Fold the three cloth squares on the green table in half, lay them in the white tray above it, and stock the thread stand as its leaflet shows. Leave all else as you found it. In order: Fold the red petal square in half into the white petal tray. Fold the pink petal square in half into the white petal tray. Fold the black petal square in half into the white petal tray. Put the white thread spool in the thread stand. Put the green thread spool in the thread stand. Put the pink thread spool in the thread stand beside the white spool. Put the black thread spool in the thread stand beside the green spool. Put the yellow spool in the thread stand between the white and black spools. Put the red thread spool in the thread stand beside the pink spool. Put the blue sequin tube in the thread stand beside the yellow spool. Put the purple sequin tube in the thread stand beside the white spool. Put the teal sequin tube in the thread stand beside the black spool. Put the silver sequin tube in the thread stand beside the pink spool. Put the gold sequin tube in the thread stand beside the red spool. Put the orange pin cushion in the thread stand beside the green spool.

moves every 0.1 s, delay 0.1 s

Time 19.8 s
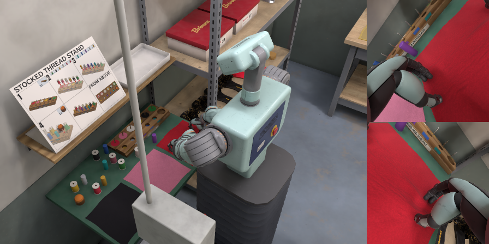C545 R506888612500600500418500558028t513523603i518561605m503565604e586818567 L480888575500600500582500442032t512482604i518441604m503435604e491800502

Rt500498501i500497500 Lt500498500i500501500
Rt499496502i500499501 Lt500503502i500499501
Rt499495502i500500501m500498501 Lm500503501
Ri500501501m500499501 Lt499504501i500498501
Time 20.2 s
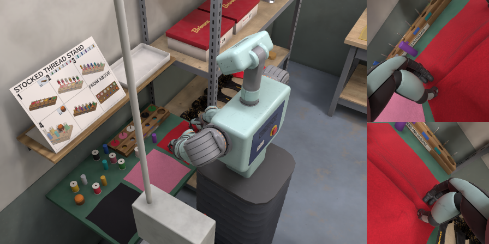C545 R506888612500600500418500558019t513527602i518557604m503561604e586818567 L479888575499600500582501442017t514472602i518445604m503439604e491800502

Rt500494501i500503501m500501501 Lt499506501i500496501m500501501
Rt500492501i500505501m500502501 Lt499509501i500493501m500498501
Rt500491501i500506501 Lt499509501i500493500
Rt500492500i500507500m500503500 Lt500509500i500493500m500498500
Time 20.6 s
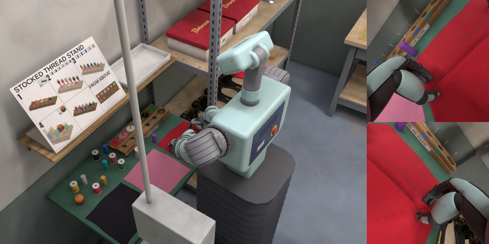C545 R506888612500600500418500558025t513522604i518558605m503561605e586818567 L480888575499600500581501442024t513478604i518442605m503438605e491800502

Rt500492500i500507500 L500501498t500508500i500494500m500498500
Rt500493500i500507500 Lt500508501
Lt500507501m501498501
Rt500499501i500502501m500500501 Lt500502501i500501501m500500501
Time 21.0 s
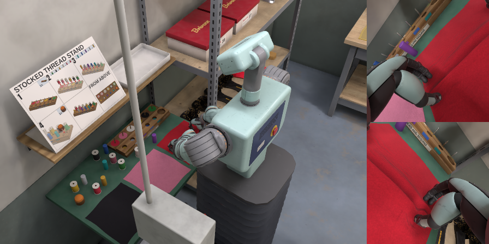C545 R506888612500600500418500558033t513516604i517562605m503563605e586818567 L480888575499600500581501442034t513484604i518437605m503437605e491800502

Rt501510499i500495500m500498500 Lt501491499i500506500m500502500
Rt502522495i500487497m500494498 Lt502479495i500514498m500506499
Rt503531490i500480494m500490497 Lt503470490i499520494m500510497
Rt501520494i500484496m500492498 Lt501481494i499517496m500508498
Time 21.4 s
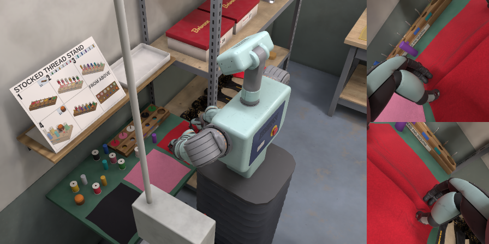C545 R506888612500600500418500558017t514528602i518557604m503559604e586818567 L479888575499600500582501442018t514471602i518440605m503441604e491800502

Rt500504500i500495500m500496501 Lt500497500i500507499m500504500
Rt499496502i500500501 Lt499507504i501499502
Rt499495502m500500501 Lt499508503i500498501m500501501
Rt499491503i500504501m500502501 Lt499511503i500495501m500499501
